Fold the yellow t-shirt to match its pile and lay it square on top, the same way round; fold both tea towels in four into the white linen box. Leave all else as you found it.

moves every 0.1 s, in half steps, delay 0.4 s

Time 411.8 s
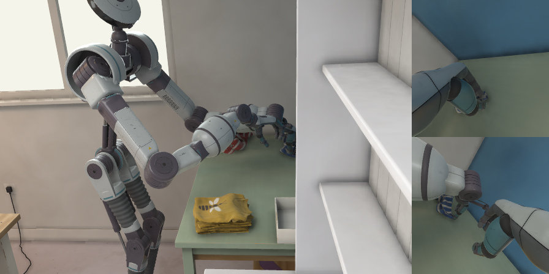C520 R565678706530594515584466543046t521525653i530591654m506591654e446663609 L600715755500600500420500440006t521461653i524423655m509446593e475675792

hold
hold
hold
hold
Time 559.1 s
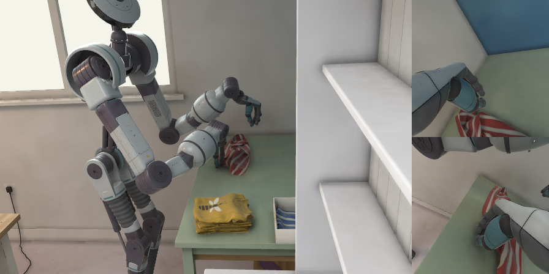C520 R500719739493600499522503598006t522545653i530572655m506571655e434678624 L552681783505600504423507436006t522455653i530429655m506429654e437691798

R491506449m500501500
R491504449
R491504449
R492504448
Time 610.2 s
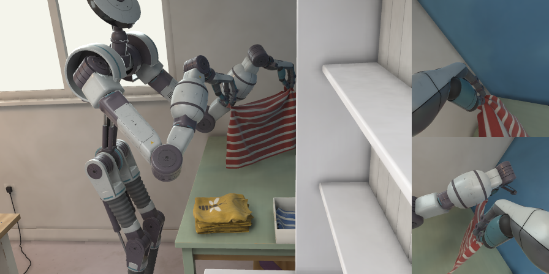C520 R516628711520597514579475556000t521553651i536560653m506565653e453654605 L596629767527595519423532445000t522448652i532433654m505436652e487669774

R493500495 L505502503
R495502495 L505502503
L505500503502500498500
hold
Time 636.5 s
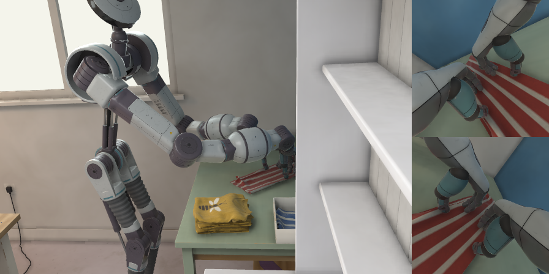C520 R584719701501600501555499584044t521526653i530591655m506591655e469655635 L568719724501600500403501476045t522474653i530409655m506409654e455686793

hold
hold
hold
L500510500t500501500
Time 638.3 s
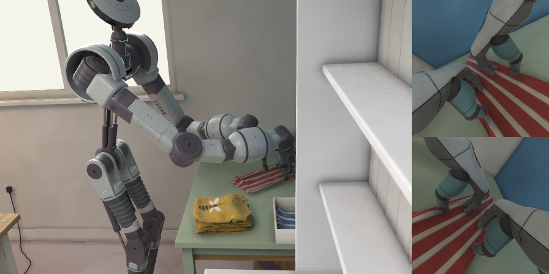C520 R584719702501600500555500584044t521526654i530590655m506591654e469654635 L568719724500600500403500476045t521475653i530409655m506410654e455686792

Rt500505500i500497500m500496500 Lt500497500i500504500m500503500
R500510500t500506500i500496500m500495500 L502508498t500495500i500505500m500504500
Ri500496500m500495500 L502508498498502500500i500505500m500504500
R498510500500498500500t500506500i500496500m500495500 L502508498t500495500i500506500m500504500
Rt501506500i500496500m500495500 L502510500500502500500t500496500i500506500m500504501
R500510502500498500500t501506500i500496500m500495500 Lt500496500i500506500m500504501
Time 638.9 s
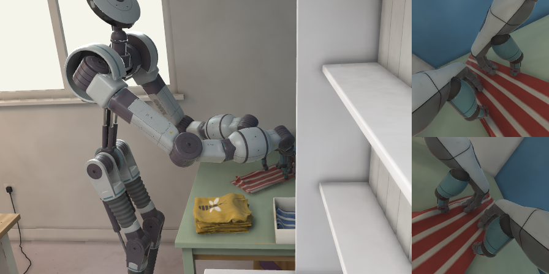C520 R584719702501600500555500584041t521527654i530589654m506589655e469654635 L568719724500600500403500476043t522474653i530411655m506411654e455686792

R500510502500498502500t501506499i500496500m500495500 L502510500500502502500t501495500i500506500m500504500
Rt501506499i500495500m500495500 L502510498t501495500i500506500m500505500
R500510500502498500500t501506500i500496500m500495500 L503510497500502500500t501495500i500507499m500505500
R498510500i500496500m500495500 Lt500495500i500507499m500504500
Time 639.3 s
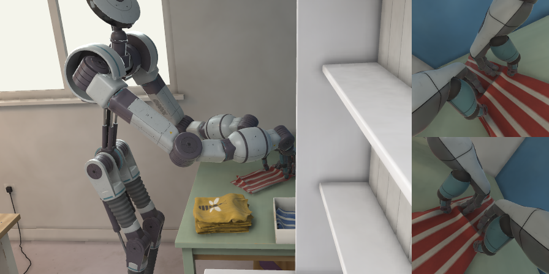C520 R583719702501600499554500584031t521532654i530585654m506582655e469654635 L568719723500600499403500478033t521471653i530418655m506417654e456686792

R498510498500498500500t500504500i500496500m500494500 L502510498500504500500t501494500i500506500m500504501
Rt500506500i500496500m500494500 Lt501500500i500505500m500504500
R500510502500498500500t501506500i500495500m500494500 L504508501i500505500m500505500
R500512502t501506500i500495500m500494500 Li500506500m500505500
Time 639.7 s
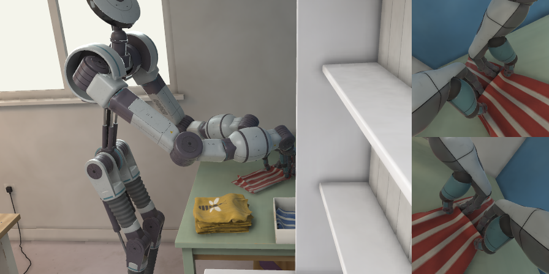C520 R583719703501600500553499585020t521537653i530579654m506576655e469654636 L569719723500600500402500479023t521467653i530425655m506423654e456686792

Rt501507499i500495500m500494499 L502508500t501500500i500506500m500504500
R500510498t501502499i500495500m500494499 Li500506499m500504500
Ri500495500m500494500 Li500506499m500505500
Ri500494500 L500508500
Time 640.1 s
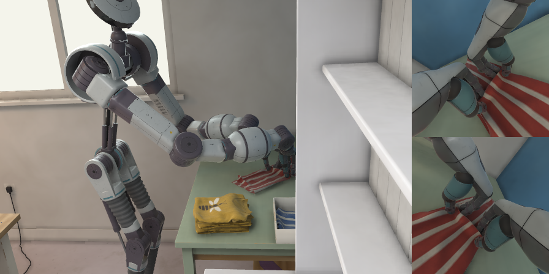C520 R583719703501600500551500586009t520542654i530574655m506569655e469654636 L569719723500600500402499480016t520466653i530431655m506428654e456686793

Ri500494500 Lm500505500
Ri500493499m500498499 Lm500505500
Rt500503500i500496499m500498499 Lt501495500i500502499m500502500
Rt502515496i499490496m501494497 Lt502483496i499509496m500503498
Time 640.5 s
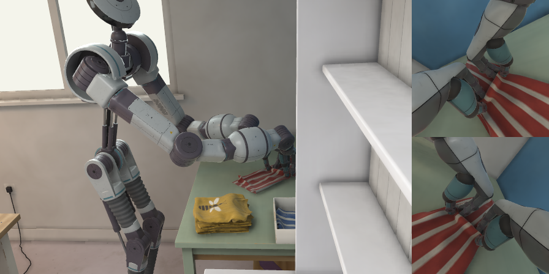C520 R583719703501600500551499586002t521543653i530569655m506563655e469654636 L569719723500600500402500480011t520467653i530437655m506434654e456686793

Rt503526491i499484493m501491495 Lt503472492i499516493m500506496
Rt504532487i498479490m501488493 Lt504467488i498519491m501509495
Lt503470489
Ri497481491 Li494515493
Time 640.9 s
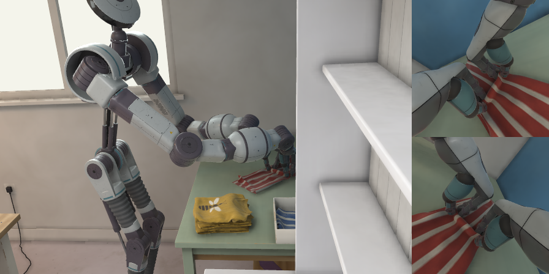C520 R583719703501600500551499586001t521542654i530565655m506562655e469655636 L569719723500600500402500480007t520466654i530440654m506437654e456686793

Ri495483492m502489494 Li496517492m500508496
Lt504471489i498519491m500509496
Ri500481491
hold
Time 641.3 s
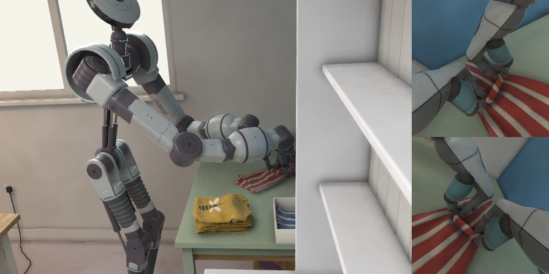C520 R583719703501600500551499586000t521544653i534562654m505561655e469654636 L569719722500600499402500480000t521459652i531441654m507438653e456686792

hold
hold
Ri495483492
hold
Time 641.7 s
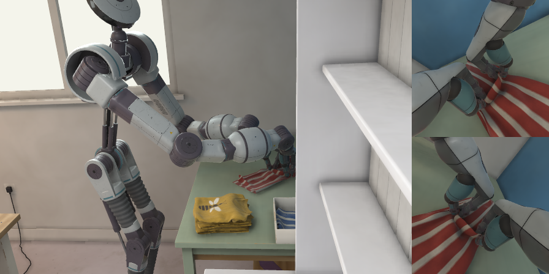C520 R583719703501600500551499586000t521544653i532562654m507561655e469655636 L569719722500600499402500480000t520458652i529440654m507439654e456686792

hold
hold
hold
hold
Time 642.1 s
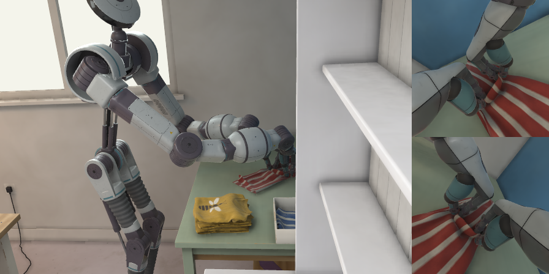C520 R583719703501600500551499586000t520544653i527563654m507561655e469655636 L569719722500600499402500480000t520458652i529440654m507439654e456686792

hold
hold
hold
R503508495
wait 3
R503492495 L499492504502500500500
R503474493 L499474504504502499500
R503456493502500500500 L499456504503502497500m500509495
R503444493503498497500 L498444502505500497500
R501440494503500495500 L496440501505500497500
R501440494503500495500i503480491 L496440501505500497500
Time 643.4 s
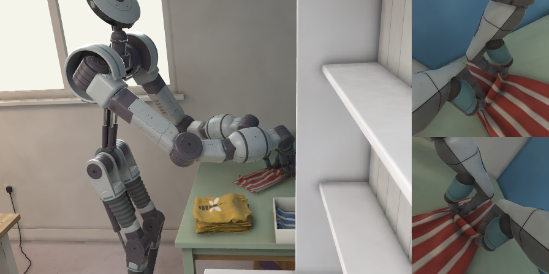C520 R583718703501600500551499586000t520544653i526564654m507561655e469654635 L569718723500600500402500480000t520458652i529440654m507439654e457686793

R501446496503500497500 L497446503505500497500
R501450496503500497500 L498452502503500497500e518490506
R502458498 L500462502503502497500
R502470498502500498500 L500470502
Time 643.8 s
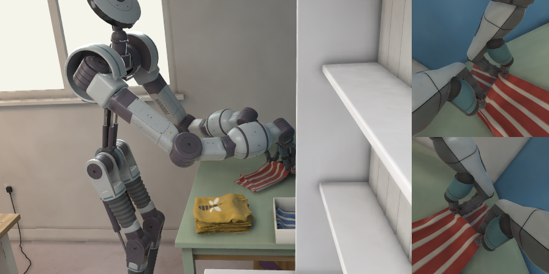C520 R583706703504600502551496586000t520544653i526564654m507561655e469653630 L569706723503600503402504481000t520458652i529440654m506440653e459684792

R502486498 L498486502502500500500
R501496496
hold
hold
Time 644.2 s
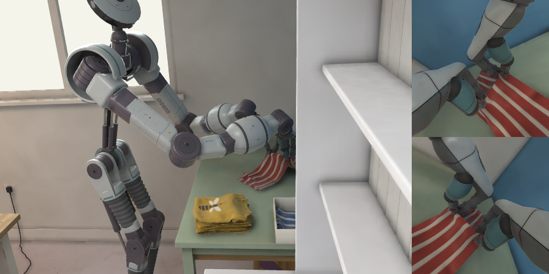C520 R583696703506600504551493586000t522544653i530563655m507561655e469651628 L569696723506600505402507481000t520458652i529440654m506440653e463682793

R500482498502500498500 L498480500502500500500
R498460498 L498460500503500497500
R497440497503500495500 L498440500503502495500
R497432497505500495500t503532487 L498434500505502495500
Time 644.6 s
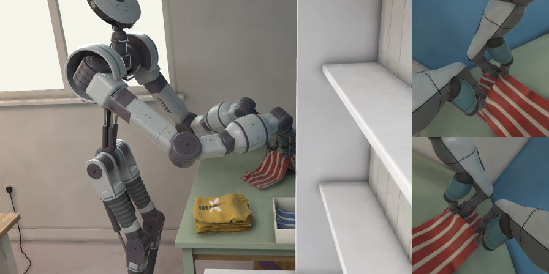C520 R583695703506600505551493586000t522544653i530563655m507561655e469651627 L569695723507600505402508481000t520458652i529440654m506440653e463682793

R497430497505502493500e503482475 L498430500505502495500
R500426498505502493500e505480476 L500428498505502495500
R499424496505502493500 L500426498505502493500
R499426494505504493500 L501428496505504493500e534478498
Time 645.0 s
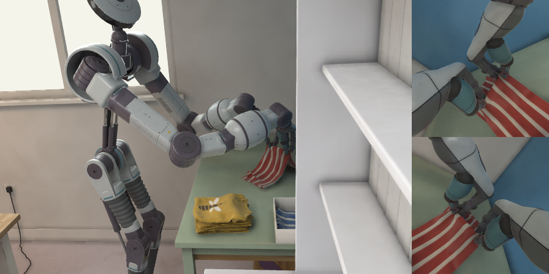C520 R583686703509599507551490585000t522544653i530563654m507561655e469650624 L569686723509599507402510482000t520458652i529440654m506440653e466681792

R500426484505506493500 L503426487505508493500e538474496
R502430473505510493500 L505430476505510493500e539476489
R501438461505512493500 L507440466503510493500e536478479
R502444452504512491500 L509446457505512493500
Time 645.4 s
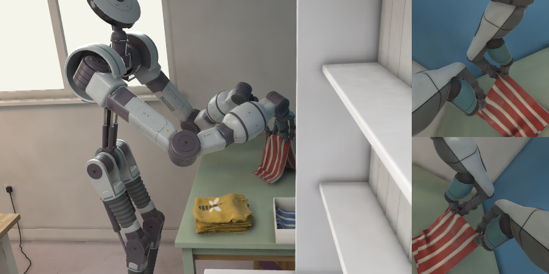C520 R583670703514599509552484584000t522544653i530563654m507561655e469646619 L569670722515598510403516483000t520458652i529440654m506440653e473677792

R505450441502512491500 L513450448504514491500
R504462438502514491500 L514460444502514491500
R505470433502514491500 L515470439500514492500
R507474431502514491500 L514474435500516492500
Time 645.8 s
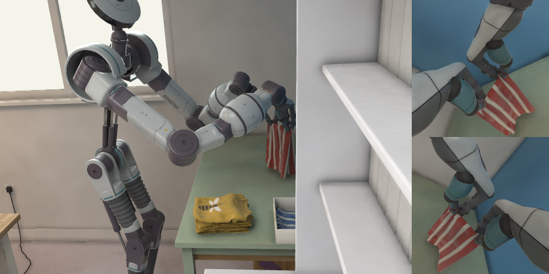C520 R583656696521597511557479580000t522544653i530563654m507561655e467644613 L570656717521597511403522491000t520458652i529440654m506440653e481672788

R508478428503514493500 L515480431500516492500
R506486427503514493500 L515486431501514494500
R507490433501512494500 L515490437501512494500e520488471
R507494439501510494500 L512494444501510494500e515488476
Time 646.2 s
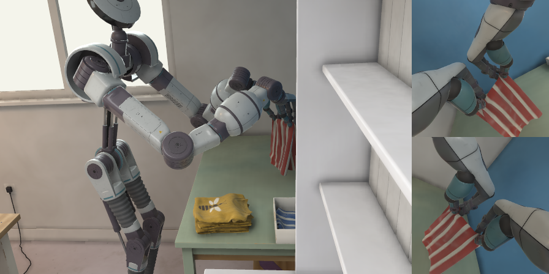C520 R584648683528595510563474573000t522544653i530563654m507561655e462643605 L574648705528595510404528501000t520458652i529440654m506440653e486668781

R506496454499508496500 L510498455499508496500
R504498464500506498500 L507500468499506496500
R502500481 L504502483
hold
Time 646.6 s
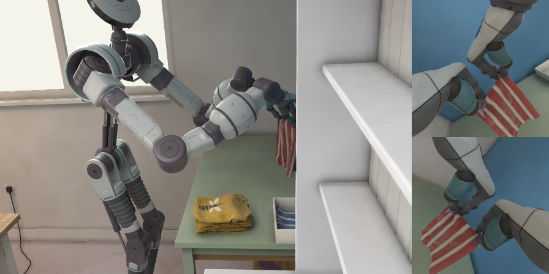C520 R586644668533594508568470567000t522544653i530563654m507561655e457644599 L577644691533594509406532511000t520458652i529440654m506440653e490666774

R500500500500500498500
hold
hold
hold
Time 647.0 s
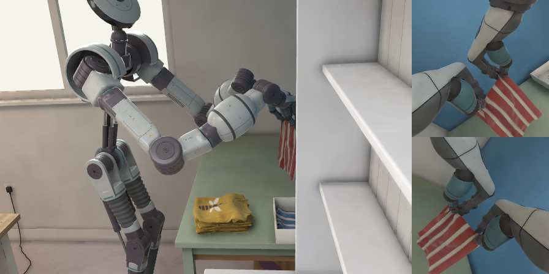C520 R586644662535593508570469564000t522544653i530563654m507561655e455644597 L578644685535593508407534514000t520457652i529440654m506440653e491665771

hold
L500500500
hold
hold
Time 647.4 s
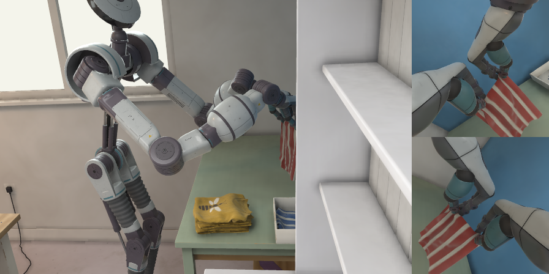C520 R586644662536593507570468564000t522544653i530563654m507561655e455644597 L578644685536593507407534514000t520457652i529440654m506440653e491665771

hold
hold
hold
hold
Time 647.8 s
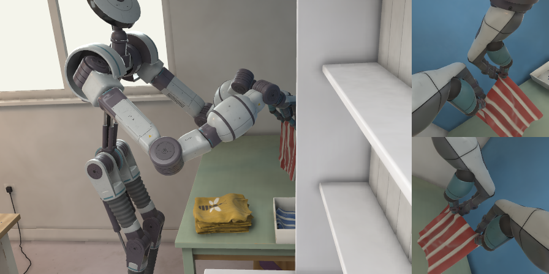C520 R586644662536593507570468564000t522544653i530563654m507561655e455644597 L578644685536593507407534514000t520457652i529440654m506440653e491665771

hold
R505498485500504500500 L505500485500504500500
R509498467500506498500 L513498468500508498500
R514498452499510496500 L519498455499510496500
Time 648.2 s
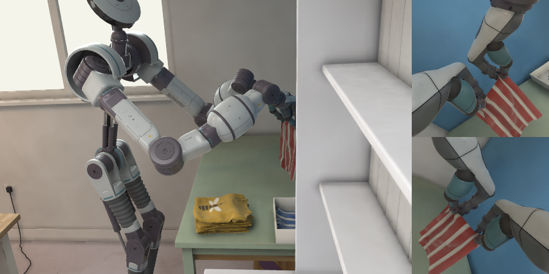C520 R586644662536593507570468564000t522544653i530563654m507561655e455644597 L578644685536593507407534514000t520457652i529440654m506440653e491665771

R516500443499510496500 L521498446499510496500
R515498441499512496500 L522498442499512496500
R515496441501512496500 L524496441499512496500e528470488
R515498441499512496500 L524498443499512494500e537460502
